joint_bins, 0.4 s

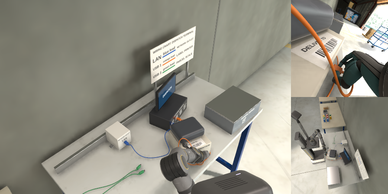R joints -11 37 -58 125 -19 9 106, 323 -346 33, 30 -14 -94, -43 -90 0, 6, tips 14 26 91, 15 50 93, 5 38 52. Torso joints 554. Base. Camera -115 450 1219, 56 -52 -64, -70 -71 -4

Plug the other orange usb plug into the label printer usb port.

130 131 131 122 132 135 131 0 128 128 128 128 128 128 128 128 128 128 128 128 128
